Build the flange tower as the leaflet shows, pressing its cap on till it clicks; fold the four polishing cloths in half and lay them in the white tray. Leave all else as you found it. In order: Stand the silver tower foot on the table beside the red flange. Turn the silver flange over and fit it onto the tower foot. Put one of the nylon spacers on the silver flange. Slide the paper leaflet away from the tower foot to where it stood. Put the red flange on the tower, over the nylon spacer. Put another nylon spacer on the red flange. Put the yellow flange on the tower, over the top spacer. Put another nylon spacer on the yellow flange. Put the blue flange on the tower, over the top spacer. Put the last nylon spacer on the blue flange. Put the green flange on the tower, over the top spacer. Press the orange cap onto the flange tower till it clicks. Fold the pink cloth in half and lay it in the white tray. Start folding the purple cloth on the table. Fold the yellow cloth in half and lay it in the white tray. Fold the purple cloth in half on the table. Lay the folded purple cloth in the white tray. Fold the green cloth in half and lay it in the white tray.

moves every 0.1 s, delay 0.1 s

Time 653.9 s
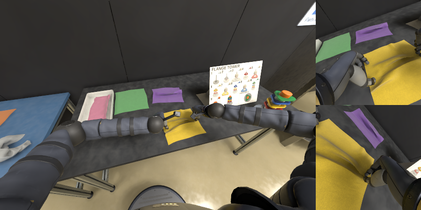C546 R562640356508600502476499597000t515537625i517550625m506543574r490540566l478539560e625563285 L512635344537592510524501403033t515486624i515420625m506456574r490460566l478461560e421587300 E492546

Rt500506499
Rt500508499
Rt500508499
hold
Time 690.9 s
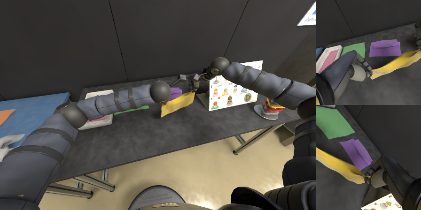C546 R553599379508600504453500588000t513535624i517548625m507545562r490543556l478542551e616554297 L509599354532593517547500412000t514461624i517447625m507456564r490457557l478459552e427570308 E492546

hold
B501500502
B502500508
B505500518
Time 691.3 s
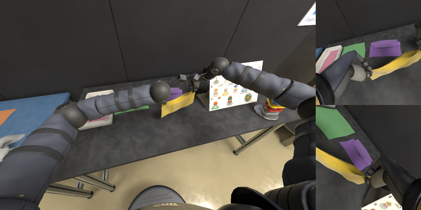C546 R553599379508600504453500588000t513535624i517548625m507545562r490543556l478542551e616554297 L509599354532593517547500412000t514461624i517447625m507456564r490457557l478459552e427570308 E492546

B508500530
R497501501 B511500541
B514501551
L498500500500499499500 B516501559
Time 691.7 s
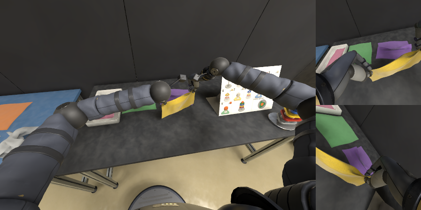C546 R552599379507600504453500588000t513535624i517548625m507545562r490543556l478542551e617554295 L509599354532593517547500412000t514461624i517447625m507456564r490457557l478459552e429570308 E492546

R498499500 L498500500 B518501565
R498499500 L498500500 B520501570
B521501575
B521502578
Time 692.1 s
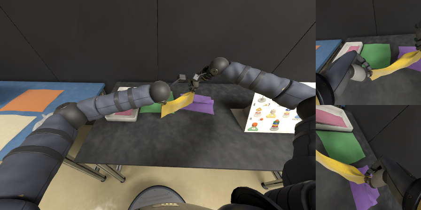C546 R552599379507600504453500588000t513535624i517548625m507545562r490543556l478542551e618554293 L508599354533593517547500412000t514461624i517447625m507456564r490457557l478459552e429570309 E492546

B522502579
B522502576
B521501573
B519501569
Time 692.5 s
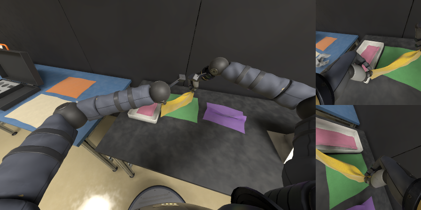C546 R552599379508600504453500588000t513535624i517548625m507545562r490543556l478542551e618554293 L509599354533593517547499412000t514461624i517447625m507456564r490457557l478459552e429570308 E492546

B517501564
B515501557
B513501547
R501499499 L501499499 B511501537
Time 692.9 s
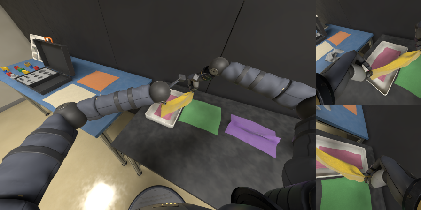C546 R552599379508600504453500588000t513535624i517548625m507545562r490543556l478542551e618554295 L509599354533593517547499412000t514461624i517447625m507456564r490457557l478459552e429570308 E492546

R502500499 B508501526
L502500499 B504500514
R503499498 L502500499
L502499498
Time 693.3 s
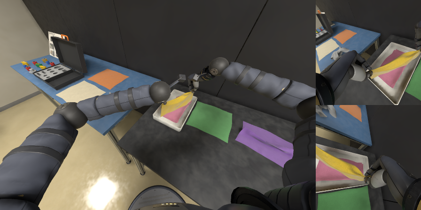C546 R552599379508600504453500588000t513535624i517548625m507545562r490543556l478542551e616554297 L509599353533593517547499412000t514461624i517447625m507456564r490457557l478459552e427570307 E492546

hold
hold
hold
hold
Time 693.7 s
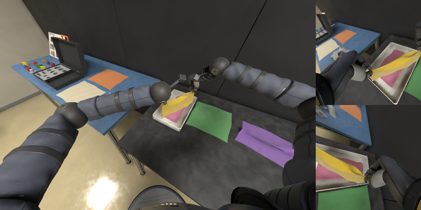C546 R553599379508600504453500588000t513535624i517548625m507545562r490543556l478542551e616554297 L509599353533593517547500412000t514461624i517447625m507456564r490457557l478459552e427570308 E492546

hold
hold
hold
hold
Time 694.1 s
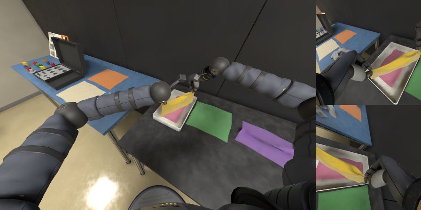C546 R553599379508600504453500589000t513535624i517548625m507545562r490543556l478542551e616554297 L509599354533593517547500412000t514461624i517447625m507456564r490457557l478459552e427570308 E492546

hold
hold
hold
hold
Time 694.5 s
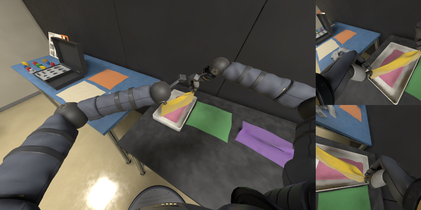C546 R553599379508600504453500588000t513535624i517548625m507545562r490543556l478542551e616554297 L509599354533593517547500412000t514461624i517447625m507456564r490457557l478459552e427570308 E492546

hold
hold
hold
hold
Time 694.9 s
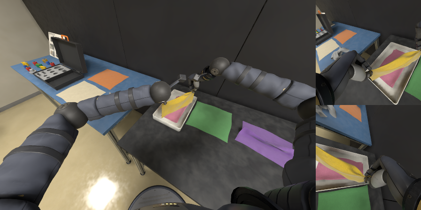C546 R553599379508600504453500588000t513535624i517548625m507545562r490543556l478542551e616554297 L509599354533593517547500412000t514461624i517447625m507456564r490457557l478459552e427570308 E492546

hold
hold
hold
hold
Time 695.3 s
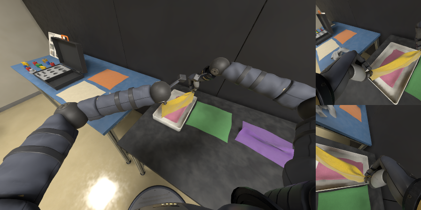C546 R553599379508600504453500588000t513535624i517548625m507545562r490543556l478542551e616554297 L509599354533593517547500412000t514461624i517447625m507456564r490457557l478459552e427570308 E492546

R499500503500499500500 L500500501500499500500
R497500507500497500500 L500500502500497500500
R494500511500495500500 L499500503501495500500
R493500514501494500500 L499500505501494501500
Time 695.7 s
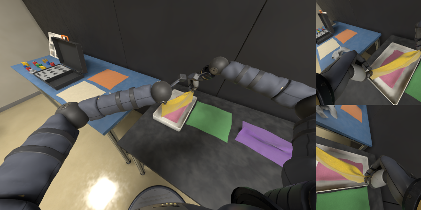C546 R552599381507600504451500587000t513535624i517548625m507545562r490543556l478542551e615554299 L509599354532593518550500413000t514461624i517447625m507456564r490457557l478459552e428570308 E492546

R491500517501492500500 L499500506501492501500
R490500520501491501500 L499500507501491501500
R489500521501491501500 L500501507501491500500
R489500520501491501500 L500501507501491500500
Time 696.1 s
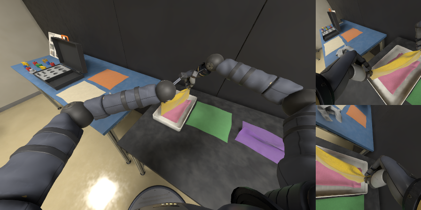C546 R548599389506600506441499580000t513535624i517548625m507545562r490543556l478542551e610555304 L508599357529593523560502420000t514461624i517447625m507456564r490457557l478459552e432570308 E492546

R488500520501490501500 L500500508501490501500
R488500520501490501500 L500500508501490501500
R488501519501491500500 L501500508500491501500e513495502
R488500519502491500500 L501501508500491501500e512489503
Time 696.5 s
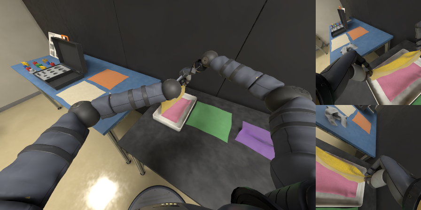C546 R543599398504600508429497571000t513535624i517548625m507545562r490543556l478542551e602557310 L509600361524593528571503430000t514461624i517447625m507456564r490457557l478459552e437570309 E492546

R488500519501491501500 L500500508501491501500e511486503
R488500519501491501500 L501500508501491501500e514485503
R488501518501492501500 L500501509501491501500e514489502
R488503516501493501500 L499502509501492501500
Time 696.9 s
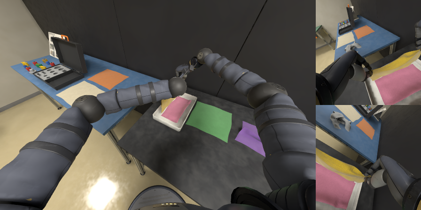C546 R537600406502600509420496560000t513535624i517548625m507545562r490543556l478542551e591558317 L509600365519593532580505440000t514461624i517447625m507456564r490457557l478459552e443565310 E492546

R489505512501495501500 L497505508501495501500
R490508509502497501500 L495508506501498501500
R492509507502499501500 L493510505501499501500
R493511505501500502500 L492512505501499502500
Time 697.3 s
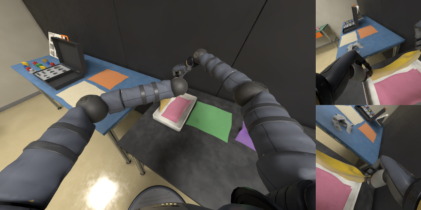C546 R533602411499599511417493555000t513535624i517548625m507545562r490543556l478542551e581560321 L507603368515593535584507445000t514461624i517447625m507456564r490457557l478459552e446564310 E492546

R495513503 L495513504
R498514501 L498514502
R500514500501500500500 L500514499
R502515498 L502514498
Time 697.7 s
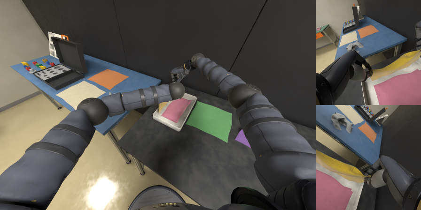C546 R531608413498599512417492555000t513535624i517548625m507545562r490543556l478542551e578563321 L505609370514593535584508446000t514461624i517447625m507456564r490457557l478459552e445567310 E492546

R505513497 L505513497
R507512496499500499500 L507513495500500499500
R509511494499500498500e508502498 L508511494499500498500
R509510493499500498500e510501497 L509510494
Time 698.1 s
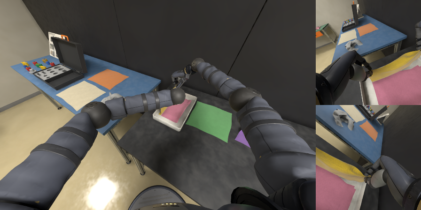C546 R533614411499599511417493555000t513535624i517548625m507545562r490543556l478542551e580566320 L507614368514593535584507446000t514461624i517447625m507456564r490457557l478459552e447571309 E492546

R510509493499500498500e510500497 L510509493499500498500
R510510494499500498500e508502497 L511509493499500498500
R510509494498500498500 L510509494499500498500
R510510494498500498500 L510510494498500498500
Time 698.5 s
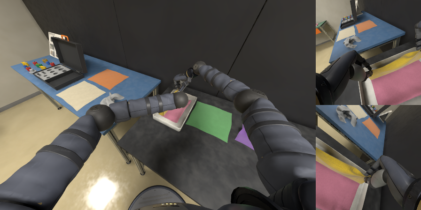C546 R538619408502600510417496555000t513535624i517548625m507545562r490543556l478542551e584566319 L512619365517593534584504446000t514461624i517447625m507456564r490457557l478459552e450574308 E492546

R510510493499500498500 L510510493498501498500
R510510493499500498500 L510509493499501498500
R511509494499500498500 L510509493499500498500e506503498
R509509493498500498500 L510510494499500497500e508503499
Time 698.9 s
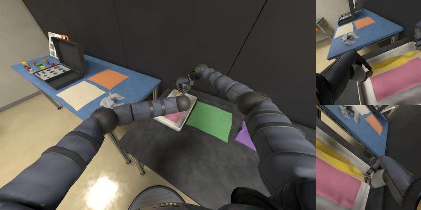C546 R543623406505600508417500555000t513535624i517548625m507545562r490543556l478542551e587568317 L517623362520593531584500445000t514461624i517447625m507456564r490457557l478459552e452577307 E492546

R510509493498500498500 L510510494499500497500
R510510494498500498500 L510509493498500498500
R510510494499500498500 L510509493498500498500
R510510493499500497500 L510509494499500498500
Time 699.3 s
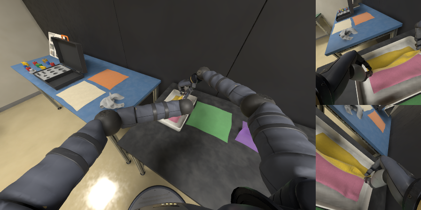C546 R547627403508600505417504555000t513535624i517548625m507545562r490543556l478542551e590569315 L521627359523593529584496446000t514461624i517447625m507456564r490457557l478459552e455578306 E492546

R510509493498500497500 L510509494499500497500
R510509494498500498500 L510510494498500497500
R510510494499500498500 L509510494498500498500
R509510494499500497500 L509509493499500498500
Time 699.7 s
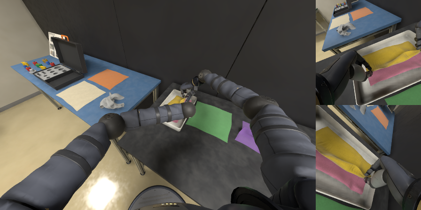C546 R552631400511599503417508555000t513535624i517548625m507545562r490543556l478542551e593570314 L526632357527593527584492446000t514461624i517447625m507456564r490457557l478459552e458581304 E492546

R509509494498500497500 L509508494499500498500
R508507495 L508508495499500498500
R506506496499500499500 L506506496499500498500
R503504497 L504504497
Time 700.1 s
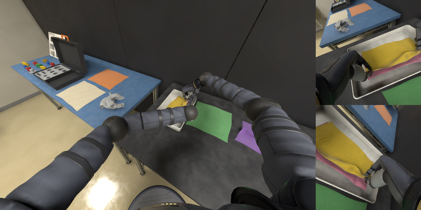C546 R555635397514599501417511555000t513535624i517548625m507545562r490543556l478542551e594571312 L529635354529592525583488446000t514461624i517447625m507456564r490457557l478459552e461584303 E492546

hold
hold
R500500500
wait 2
R502499499504499506500
R503499497508499512500 L500500499
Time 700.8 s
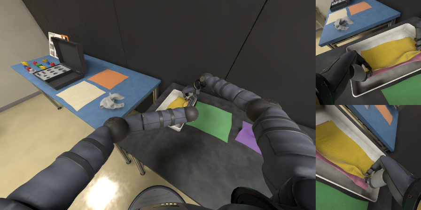C546 R556636397515599501417512555000t513535624i517548625m507545562r490543556l478542551e595572312 L530636354530592525583488446000t514461624i517447625m507456564r490457557l478459552e461584302 E492546

R505499497510500515500 L501500499
R505499497510500515500 L502500499
R504499497509500515500
R503500498509500514500t504516495i503484492
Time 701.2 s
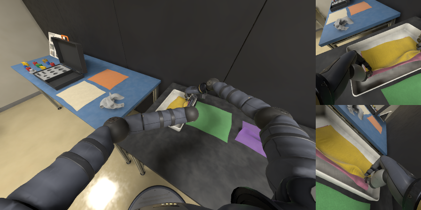C546 R557636396495599514417488554000t512535624i517548625m507545562r490543556l478542551e603577305 L530636354530592525583488446000t514461624i517447625m507456564r490457557l478459552e461584302 E492546

R503500499506501509500t504510497i502492496m500499503r500499502l500499501 L500500499t501499499i500501499m500500502r500501502l501500501
R502500499t503500499i499507500m500498507r500499504l501498505 L501500499499500499500t501506500i499492500m500502504r500502504l501501504
R500499499t502492501i497517501m500499507r500497507 Lt501512500i498487500m499500506r500502507l501502506
Rt502490501i497519500m500499508r500498508l501498507 Li498487501m499500504l500501503
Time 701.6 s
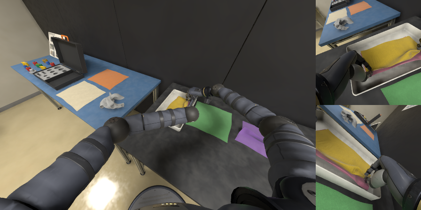C546 R558636396482596523420472553000t513535623i518550625m507544565r490542558l478541552e606582300 L531636353530592525583487446000t514462624i517446624m507456566r490458559l479459553e462585302 E492546

Rm500500503r500499505 L500500500500500499500i499492501m500500503r500501505l500500502
R501500499t500496500i499506500m499500502r500500502 Lm500500502r500500502l500500502
Rt500499500m499500502r500500501 L500499499499500499500m500500502l500500502
Rr500500501 L500499499499500499500m500500502
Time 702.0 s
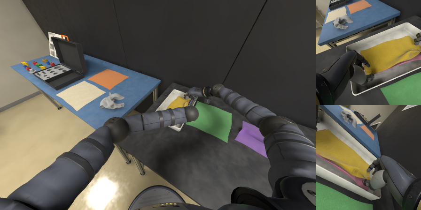C546 R558635396482596523420473553014t515526624i515568625m507543572r490540565l479539559e607582299 L531636353531592524583486446013t515473624i515433625m506457571r490460566l479460558e461585302 E492546

R500499500i500499500 Lm500500502l500501501
R501498499 L500500500500500499500m500500502
R502494499e504493500 L501495499
R502490499 L502491498
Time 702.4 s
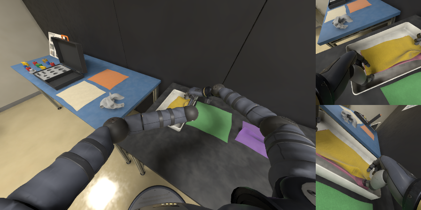C546 R558635395482596523420473553015t515526624i515568625m506543574r490540566l479539559e607582299 L531636353532592523583484446014t515474624i515433626m506457573r490460566l478461560e461585302 E492546

R502488498 L503488498
R501488498 L502487499e501492503
R500484500498500497500 L501484500e500490504
R498481501496500494500 L499481501e498489505
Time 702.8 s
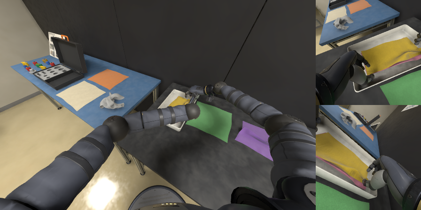C546 R559630395482596523420473553015t515526624i515568625m506543574r490540566l479539559e609578299 L532631353533592524583484446014t515474624i515433626m506457574r490460566l478461560e461583303 E492546

R497480502495499492500 L498480501e497485506
R497480502495500492500 L497479501e496481507
R497480502495500493500 L498479501e497482506
R498482501495500493500 L498481501e497484505
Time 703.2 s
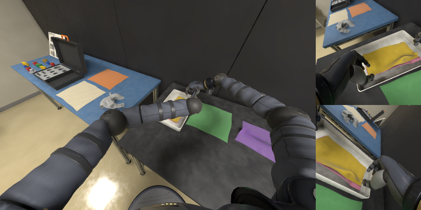C546 R559622395492598516417485554015t515526624i515568625m506543574r490540566l479539559e608571302 L532623353533591524583484446014t515474624i515433626m506457574r490460566l478461560e460576305 E492546

R499488500 L499488500e499487504
Le500494502
R500500500500500499500 L500499500
hold
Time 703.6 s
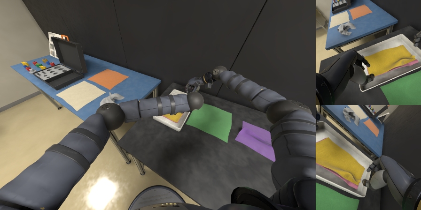C546 R558617395498599512417492555015t515526624i515568625m506543574r490540566l479539559e607567305 L531617353533591524583484446014t515474624i515433626m506457574r490460566l478461560e460571307 E492546

hold
R499500497500503500500t500495500i500504500 L496500501500503500500t500505500i500496500
R500500495499506500500t500491500i500508500 L491500502500506501500t500509500i500491500
R501499493499509500500t500492500 L487499503501509501500
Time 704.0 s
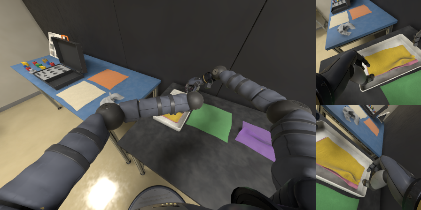C546 R558617395499599512418493556016t515525624i515569625m506543574r490540566l479539559e607567304 L531617353533592523582484445015t515474624i515432626m506457574r490460566l478461560e458571307 E492546

R501498492499511499500 L485499503501512500500
R501499490498513499500 L483500504501513501500
R501499489498513499500 L483500505502513501500
R500499489499512499500 L485499506502513501500
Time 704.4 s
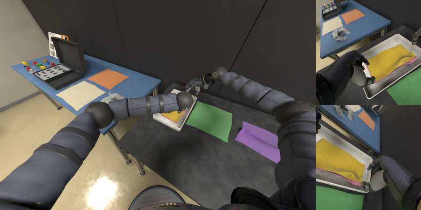C546 R559617392502600509428495569027t515517624i515576625m506543574r490540566l479539559e611565301 L524617355535592519572486432027t515482624i515424626m506457574r490460566l478461560e448571309 E492546

R500499489498512499500 L485498506501513501500
R500499489498513499500 L485499506501513500500
R500499489498513499500 L485499506501512500500
R498499488498513499500 L486499507501512501500e477494498
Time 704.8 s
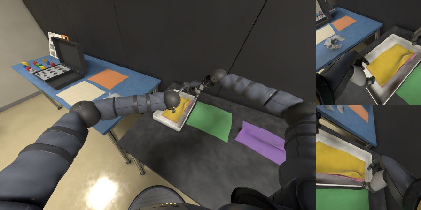C546 R559617387505600506442498582027t515517624i515576625m506543574r490540566l479539559e615563298 L518617357537592514557489419027t515483624i515424626m506457574r490460566l478461560e436570309 E492546

R498500488498513499500 L487499507502513501500e478493498
R498500488498512499500 L487500507502513501500
R498499487498512499500 L487500508501512501500
R497498487499513499500 L487499509501512501500
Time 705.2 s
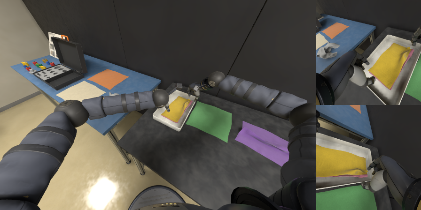C546 R558617381507600502459501591027t515517624i515576625m506543574r490540566l479539559e616562296 L512617360538592508541492409028t515483624i515424626m506457574r490460566l478461560e427568308 E492546

R496499487499513499500 L488499508501513500500
R496500487498512499500e499495502 L489499508501513500500
R496500487498512499500e498495503 L490499508502512501500
R496499490498509499500e498500502 L492499506501509501500
